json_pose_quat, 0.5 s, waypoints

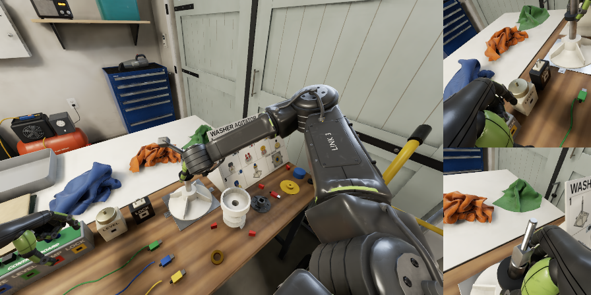R 532 -225 964, 35 28 -89, 61 -79 0, 33, tips 14 11 124, 15 74 125, 6 45 62, -10 42 56, -22 42 51. L 502 138 956, -19 -26 -95, -79 61 -1, 47, tips 15 -4 124, 15 -88 126, 6 -43 74, -10 -40 66, -21 -39 60. Base. Head -37 35. Camera 92 -53 1401, 65 -49 -58, -60 -80 0
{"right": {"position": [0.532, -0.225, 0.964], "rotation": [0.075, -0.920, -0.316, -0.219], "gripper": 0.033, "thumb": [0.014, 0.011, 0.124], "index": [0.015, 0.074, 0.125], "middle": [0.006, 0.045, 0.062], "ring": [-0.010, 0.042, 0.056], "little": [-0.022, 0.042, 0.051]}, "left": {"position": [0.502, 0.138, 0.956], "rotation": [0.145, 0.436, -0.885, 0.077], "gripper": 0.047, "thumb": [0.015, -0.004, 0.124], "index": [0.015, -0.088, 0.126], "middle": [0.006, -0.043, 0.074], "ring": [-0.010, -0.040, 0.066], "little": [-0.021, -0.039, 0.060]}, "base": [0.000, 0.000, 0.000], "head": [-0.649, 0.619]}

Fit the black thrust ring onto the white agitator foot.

{"right": {"position": [0.534, -0.225, 0.889], "gripper": 0.018, "thumb": [0.016, 0.035, 0.120], "index": [0.017, 0.053, 0.120], "ring": [-0.010, 0.042, 0.057]}, "left": {"index": [0.015, -0.089, 0.125], "middle": [0.006, -0.043, 0.075], "ring": [-0.010, -0.040, 0.067], "little": [-0.021, -0.039, 0.059]}}
